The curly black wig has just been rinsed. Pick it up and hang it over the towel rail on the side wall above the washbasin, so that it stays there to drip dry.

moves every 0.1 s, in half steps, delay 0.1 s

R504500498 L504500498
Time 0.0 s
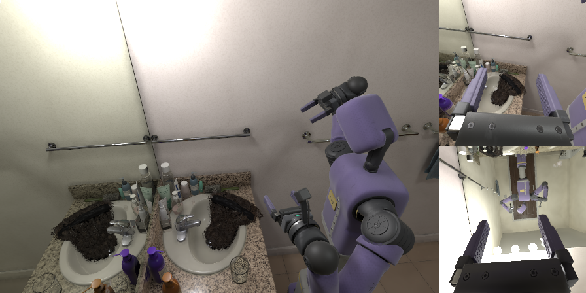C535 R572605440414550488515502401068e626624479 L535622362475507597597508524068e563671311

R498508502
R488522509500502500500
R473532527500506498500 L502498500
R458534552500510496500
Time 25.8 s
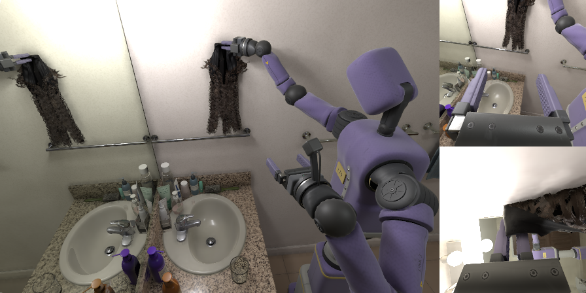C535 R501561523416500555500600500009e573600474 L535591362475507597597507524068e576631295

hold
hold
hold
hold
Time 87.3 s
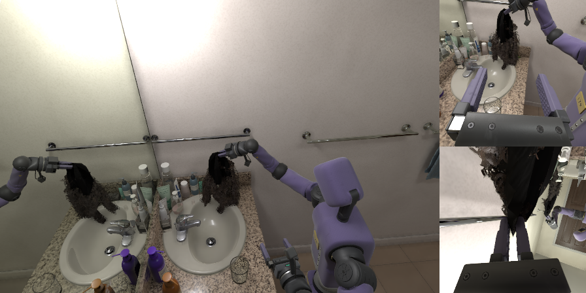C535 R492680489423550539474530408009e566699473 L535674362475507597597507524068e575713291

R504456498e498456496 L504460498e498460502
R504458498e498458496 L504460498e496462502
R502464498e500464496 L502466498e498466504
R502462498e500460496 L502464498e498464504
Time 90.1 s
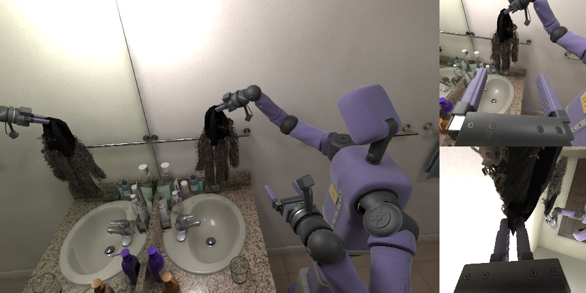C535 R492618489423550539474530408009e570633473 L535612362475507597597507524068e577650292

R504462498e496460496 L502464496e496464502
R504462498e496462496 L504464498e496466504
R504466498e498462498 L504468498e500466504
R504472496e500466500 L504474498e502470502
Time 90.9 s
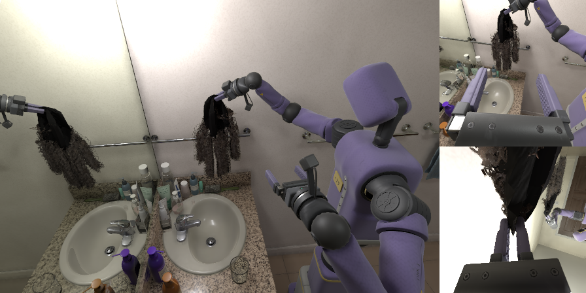C535 R492606489423550539474530408009e571619473 L535600362475507597597507524068e578637292

hold
hold
hold
hold
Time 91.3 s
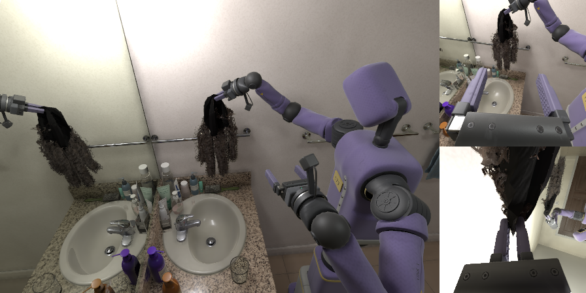C535 R492606489423550539473530408009e572619474 L535600362475507597597507524068e578636292

hold
hold
hold
hold
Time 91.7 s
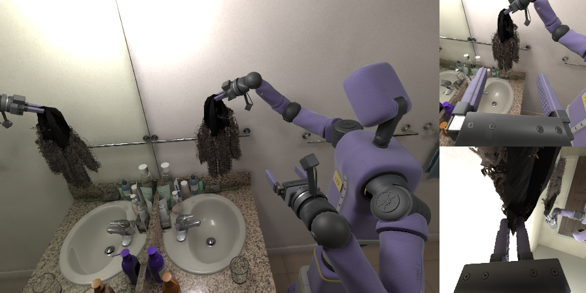C535 R492606489423550539474530408009e571619474 L535600362475507597597507524068e578636292

hold
hold
hold
hold
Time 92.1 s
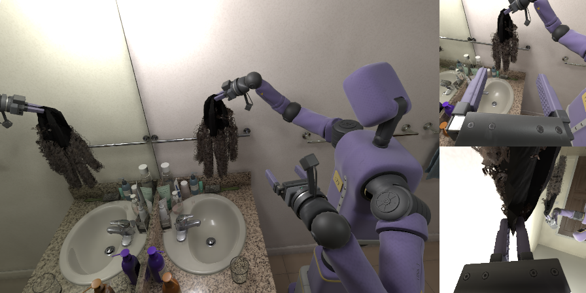C535 R492606489423550539474530408009e571619474 L535600362475507597597507524068e578636292

hold
hold
hold
hold
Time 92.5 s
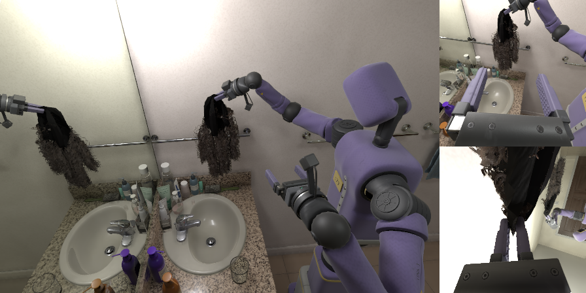C535 R492606489423550539474530408009e571619474 L535600362475507597597507524068e578636292

hold
hold
hold
hold
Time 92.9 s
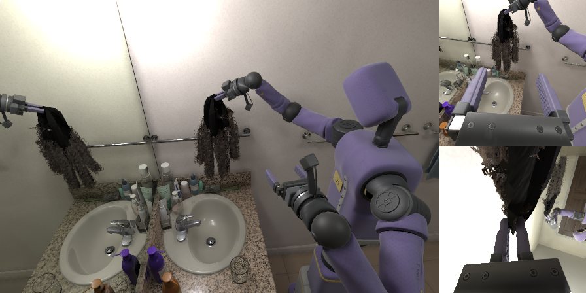C535 R492606489423550539474530408009e571619474 L535600362475507597597507524068e578636292

hold
hold
hold
hold
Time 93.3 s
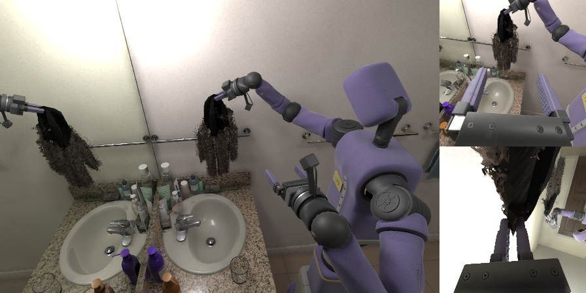C535 R492606489423550539474530408009e571619474 L535600362475507597597507524068e578636292

hold
hold
hold
hold
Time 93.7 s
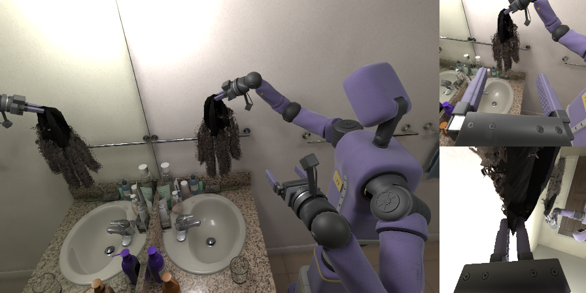C535 R492606489423550539474530408009e571619474 L535600362475507597597507524068e578636292

hold
hold
hold
hold
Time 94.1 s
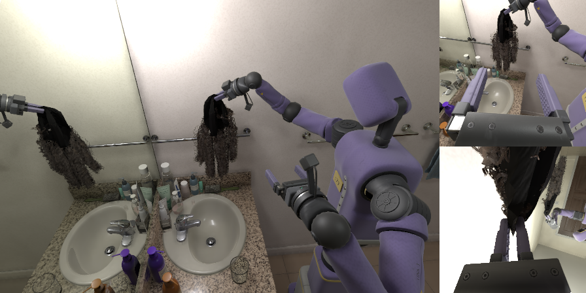C535 R492606489423550539474530408009e571619474 L535600362475507597597507524068e578636292

hold
hold
hold
hold
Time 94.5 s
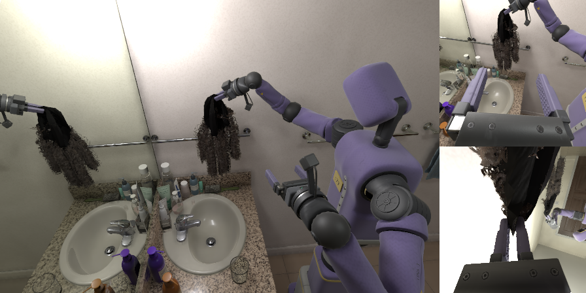C535 R492606489423550539474530408009e571619474 L535600362475507597597507524068e578636292

hold
hold
hold
hold
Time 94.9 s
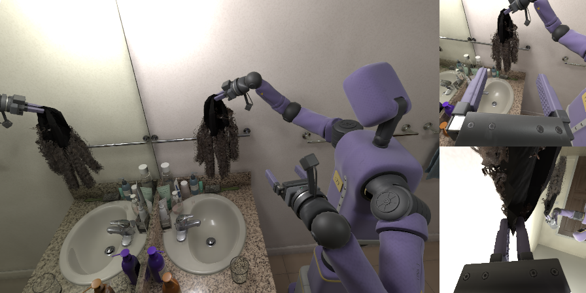C535 R492606489423550539474530408009e571619474 L535600362475507597597507524068e578636292

hold
hold
hold
hold
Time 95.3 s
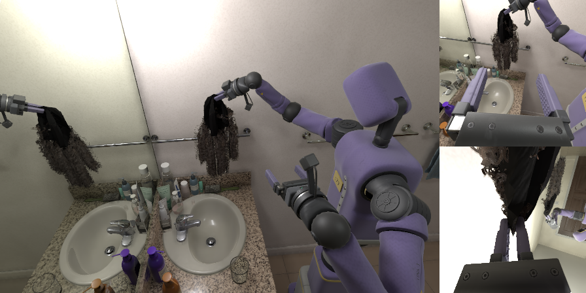C535 R492606489423550539474530408009e571619474 L535600362475507597597507524068e578636292

hold
hold
hold
hold
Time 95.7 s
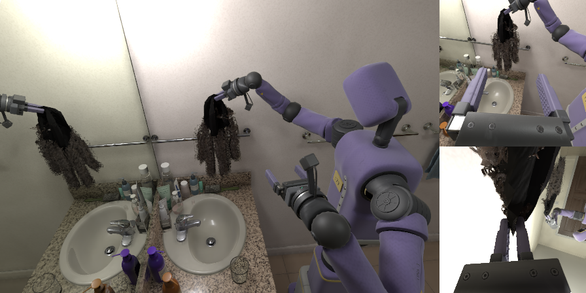C535 R492606489423550539474530408009e571619474 L535600362475507597597507524068e578636292

hold
hold
hold
hold
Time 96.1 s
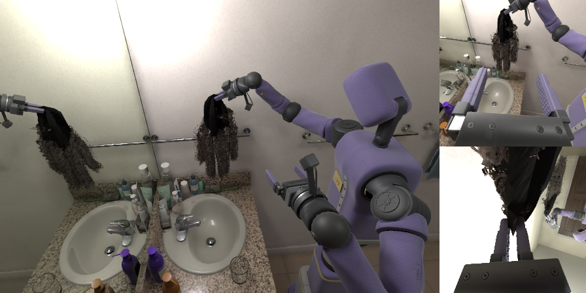C535 R492606489423550539474530408009e571619474 L535600362475507597597507524068e578636292

hold
R504486498e494488496 L504490496e496490502
R504470498e496470496 L504472496e496472502
R506458496e498456498 L506460498e496460502
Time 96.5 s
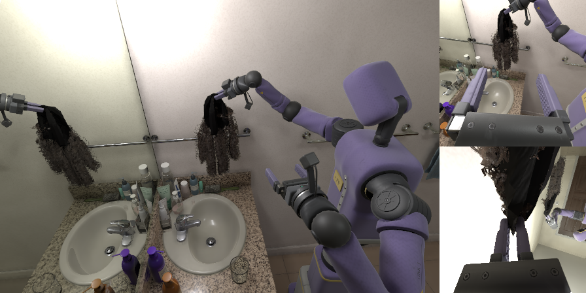C535 R492604489423550539474530408009e571618473 L535598362475507597597507524068e578635292

R506454496e498452498 L506456498e496458502
R504458498e498456498 L504460498e498460502
R504472498e498468498 L504474498e498472502
Le496490502
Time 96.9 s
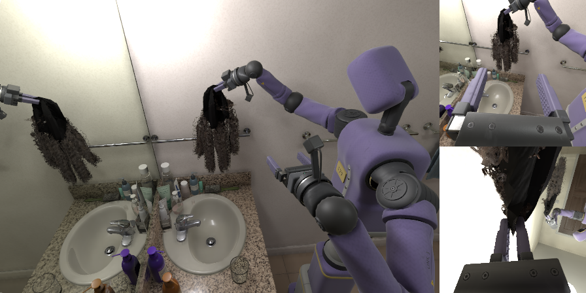C535 R492595489423550539474530408009e572608474 L535589362475507597597507524068e578626292

hold
hold
L504498496
hold
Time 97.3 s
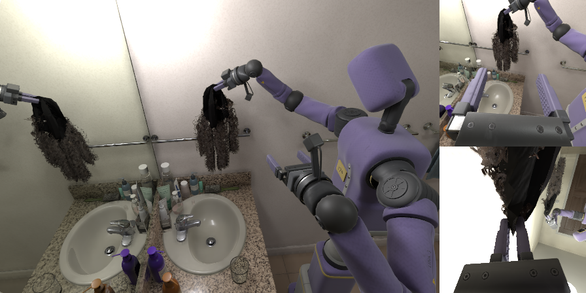C535 R492595489423550539474530408009e572607474 L535589362475507597597507524068e579625292

hold
hold
hold
hold
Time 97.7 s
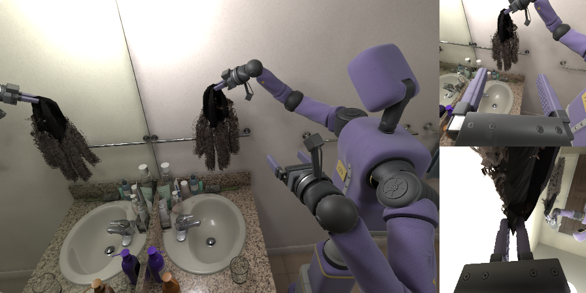C535 R492595488423550539473530408009e572607474 L535589362475507597597507524068e579625292

R506488500508498500500
R508476502518496499500
R510468504528496497500
R512462505532496496500
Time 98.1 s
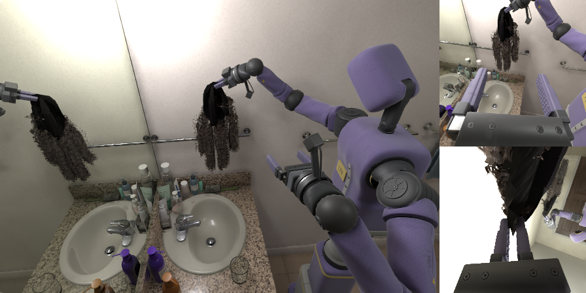C535 R493592489422547541476538411009e572606474 L535589362475507597597507524068e579625292

R512460505534494498500
R512460505536494498500
R510460506536494496500
R510460504534494496500
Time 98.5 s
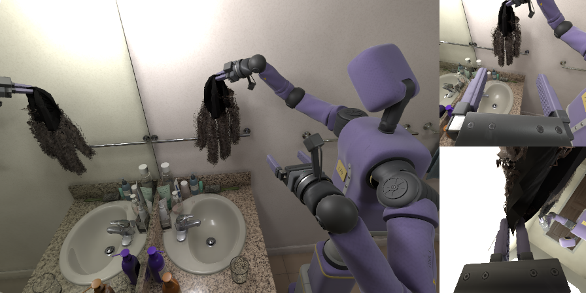C535 R494583491422537549480561423009e573603475 L535589362475507597597507524068e579625292

R512460503534496496500
R512460503534496496500
R510460506536494498500
R510462506536494498500
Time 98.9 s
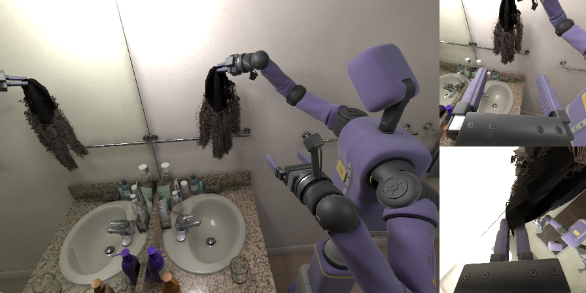C535 R496575492421527554486579440009e574601475 L535589362475507597597507524068e579625292

R512460507534494496500
R511460512534494496500
R509462518536494498500
R509464524536496498500
